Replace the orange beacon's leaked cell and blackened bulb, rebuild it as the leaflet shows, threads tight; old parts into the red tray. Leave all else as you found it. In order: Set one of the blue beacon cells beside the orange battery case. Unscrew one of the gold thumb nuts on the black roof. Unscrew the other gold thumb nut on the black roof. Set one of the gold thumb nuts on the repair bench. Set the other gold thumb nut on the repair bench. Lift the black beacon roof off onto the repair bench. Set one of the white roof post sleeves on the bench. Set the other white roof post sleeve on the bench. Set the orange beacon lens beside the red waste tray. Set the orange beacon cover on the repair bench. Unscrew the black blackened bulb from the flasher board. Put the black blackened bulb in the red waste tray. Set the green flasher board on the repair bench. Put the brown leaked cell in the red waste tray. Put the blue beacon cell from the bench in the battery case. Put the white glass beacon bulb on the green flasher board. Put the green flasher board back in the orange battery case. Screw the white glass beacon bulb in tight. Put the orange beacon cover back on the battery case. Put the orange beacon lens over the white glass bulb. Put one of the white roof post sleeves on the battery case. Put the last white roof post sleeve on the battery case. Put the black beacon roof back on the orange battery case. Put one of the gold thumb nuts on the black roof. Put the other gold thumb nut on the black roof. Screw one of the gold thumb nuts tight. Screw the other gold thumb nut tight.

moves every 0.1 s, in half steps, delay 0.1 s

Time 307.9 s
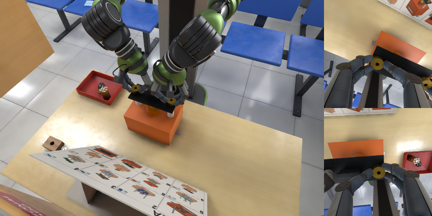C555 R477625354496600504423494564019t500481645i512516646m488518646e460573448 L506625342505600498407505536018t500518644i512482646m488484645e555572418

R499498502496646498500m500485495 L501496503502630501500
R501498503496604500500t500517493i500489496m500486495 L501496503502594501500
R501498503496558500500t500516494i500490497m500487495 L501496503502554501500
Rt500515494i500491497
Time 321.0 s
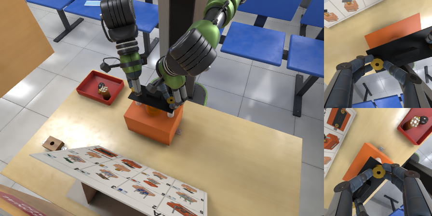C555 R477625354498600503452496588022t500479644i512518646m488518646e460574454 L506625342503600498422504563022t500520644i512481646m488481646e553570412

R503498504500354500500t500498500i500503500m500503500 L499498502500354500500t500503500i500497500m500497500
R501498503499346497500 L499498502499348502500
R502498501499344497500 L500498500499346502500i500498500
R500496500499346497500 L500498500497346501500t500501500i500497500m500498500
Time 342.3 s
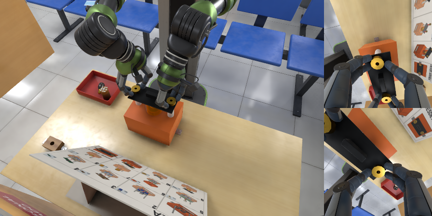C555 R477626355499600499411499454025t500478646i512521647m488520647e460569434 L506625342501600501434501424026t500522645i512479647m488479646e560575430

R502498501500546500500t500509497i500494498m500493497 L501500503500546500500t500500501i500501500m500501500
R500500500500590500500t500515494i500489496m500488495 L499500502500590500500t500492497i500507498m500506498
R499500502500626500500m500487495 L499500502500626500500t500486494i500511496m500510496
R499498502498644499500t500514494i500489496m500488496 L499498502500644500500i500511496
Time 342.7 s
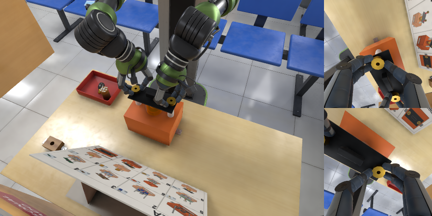C555 R477626355498600501400498491019t500481645i512517646m488517646e459571440 L506626342502600501411502454020t500520645i512483646m488482646e559574427

R499498502498652499500t500517493i500488496m500486495 L498496504499652502500t500485494i500510496m500511496
R499498502498654499500t500520492i500486495m500485495 L498496504501656503500t500483493i500512496m500512496
R499498502498652499500t500522490i500485494m500484494 L501496503503654504500t500480491i500515494m500515494
R499498502496648500500t500521491i500486495 L501496503503648504500t500476489i500518493m500518493
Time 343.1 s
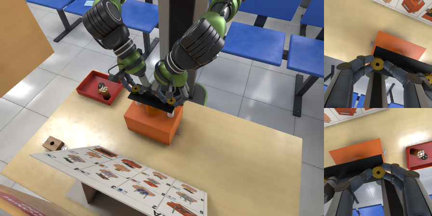C555 R477626355499600503428497569018t500481645i512517645m488516646e460574452 L506626342502600499407502537019t500519644i512483646m488483645e555572416

R499496502496614500500 L501494503504614502500t500475488i500519492m500519492
R499496502496568500500t500520492m500485495 L498494504502568501500
hold
Rt500519492i500487495m500486495 Lt500476488
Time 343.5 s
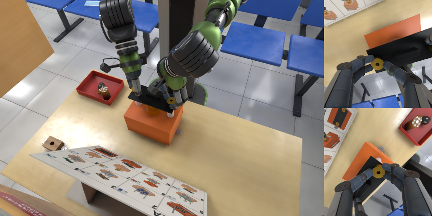C555 R477626354500600501469499595018t500482644i512517646m488517646e460575456 L506626342500600499436501576018t500518644i512483646m488483645e552569409

Rt500512496i500491498m500490497
Lt500477489i500518492
Rt500508497i500494498m500493498 Lt500485494i500512496m500512496
Rt500502499i500498499m500498499 L499496502t500496499i500503499m500503499
R501498503499486502500t500499500i500501500m500501500 L499496502500486500500t500501500i500499500m500499500
R501498503500446500500t500498500i500502500m500502500 L499496502500446500500t500502500i500498500m500498500
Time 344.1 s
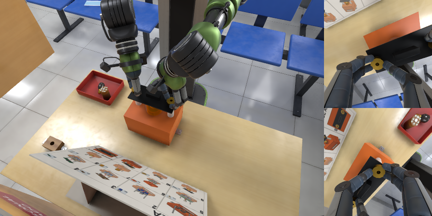C555 R477626354500600501469499595021t500480645i512518646m488518647e460575456 L506626342501600499435501576021t500520644i512482646m488482646e552569409

R501500503500402500500t500497500i500503500m500503500 L499496502500402500500t500503500i500497500m500497500
R501500503500368500500t500497500i500504500m500504500 L499498502500368500500t500503500
R501498503498352499500 L501498503500352500500
R502496501499346497500t500499499 L501498503500344500500i500498500m500499500
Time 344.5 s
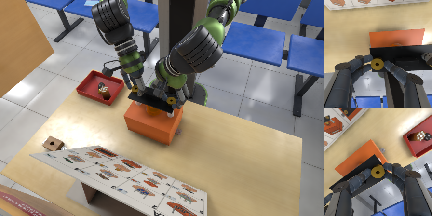C555 R477626355498600502426497568028t500476645i512521646m488521647e460574451 L506626342502600500406502535026t500523644i512479646m488479646e556572417

R502496501499344497500 L501498503499344502500i500497500m500498500
R502496501502346496500t500499500i500501500m500502500 L500498500497346501500t500501500
R502496501502354496500i500502500m500502500 L498498499496356503500t500502501m500497501
R502496501502396496500t500499501m500502500 L498498499495396502500i500498500
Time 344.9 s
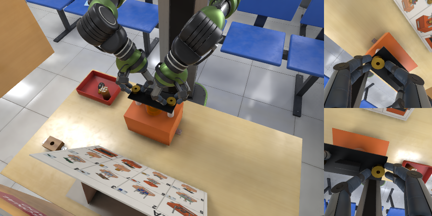C555 R477626355498600499402498478031t500475645i512523646m488523647e459570438 L506626342502600503418503443030t500524644i512477646m488477646e559574428

R501498503501442498500t500499501 L498498499495442502500
Ri500501500m500501500 L499498502t500501500m500499500
hold
R499498502502498501500 Lt500501500
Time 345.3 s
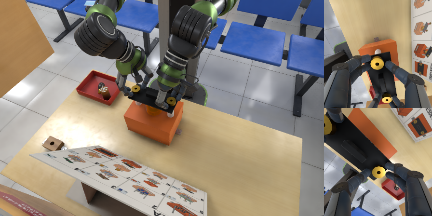C555 R477626355500600499411499454033t500474646i512525647m488525647e460569434 L506626342501600501435501424033t500526645i512475646m488475647e560575430

hold
hold
hold
Rt500505500i500495500m500495500 Lt500496500i500504500m500505500
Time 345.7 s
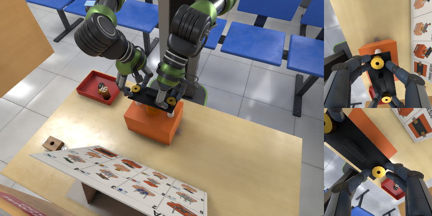C555 R477626355499600500411499454034t500474646i512525647m488525647e460568433 L506626342501600501435501424034t500526645i512475646m488475647e560575430

R501498503500502500500
Rt500505500i500495500m500495500 Lt500496500m500505500
R501498503500510500500t500502500i500498500m500498500 L501500503500508500500t500496500i500504500m500505500
R499500502499546502500t500510497i500493498m500492498 L501500503500546500500t500496500i500504500
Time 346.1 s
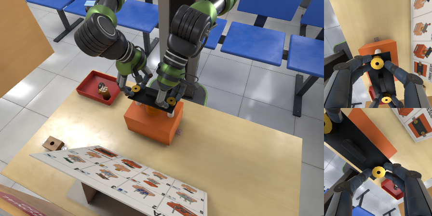C555 R477626355499600500411499455024t500479646i512520647m488521647e460569433 L506626342501600501434501425025t500522645i512479646m488480647e560575430

R499500502499590502500t500519492i500486495m500484494 L501500503500590500500t500499500i500501500m500502500
R499500502498626499500t500519492i500486495m500484494 L501500503500626500500t500489496i500508498m500508497
R500498500498646499500t500519492i500487495 L499498502499646502500t500480491i500515495m500515494
R499498502498654499500t500519492i500486495m500485495 L499498502501654503500t500475488i500518493m500519492
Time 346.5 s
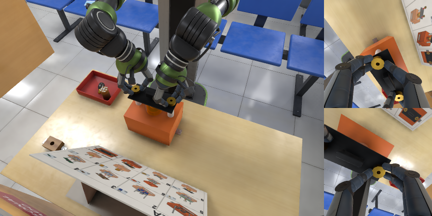C555 R477626355498600500400498501019t500482645i512517646m488518646e459572443 L506626342502600500407502463020t500520645i512482646m488483646e559574425

R499498502498656499500t500521491i500485495m500484494 L499498502501656503500t500477489i500515494m500517493
R499498502496652498500 L501496503501654503500t500477490i500516494m500518493
R499498502496646500500t500520491i500486495m500486494 L501496503501648503500t500478490m500517493
R499498502496612500500t500519492i500487495m500486495 L501496503504614502500
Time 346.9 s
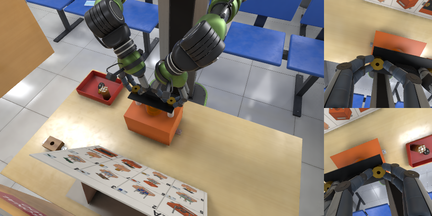C555 R477626354499600502443498582018t500481645i512517646m488517646e460574454 L506626342501600498416502555018t500519644i512483646m488484646e554571413

R499498502496568500500t500518492m500487495 L499496502504568502500i500515494
Rt500518493i500488496 L499496502503530499500
hold
hold
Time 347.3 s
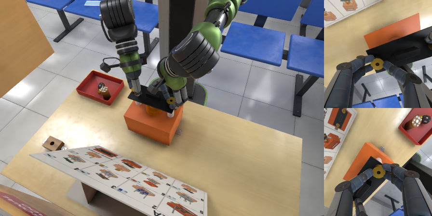C555 R477626354500600501470499595018t500482644i512517646m488517646e460575457 L506626342500600499436501577018t500519644i512483646m488484646e552569409

Lt500479491
Rt500511496i500492497m500492497 Lt500487496i500509497m500510497
Rt500503499i500498499m500498499 Lt500497499i500502499m500503499
R501498503500486500500t500499500i500501500m500501500 L499496502500486500500t500501500i500499500m500499500
R501498503500448500500t500498500i500502500m500502500 L499496502500448500500t500502500i500498500m500498500
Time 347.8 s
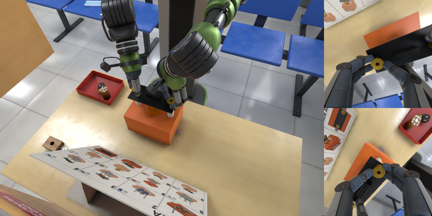C555 R477626354500600500469499595021t500480645i512518646m488519646e460575457 L506626342501600500436501576021t500520645i512482646m488482646e552569408

R500498504500406500500t500497500i500503500m500503500 L499498502500406500500t500503500i500497500m500497500
R501498503500372500500t500496500i500504500m500504500 L499498502500372500500t500503500i500497500
R503498504499354497500 L499500502499354502500i500497500m500498500
R502498501499348497500 L501498503499346502500
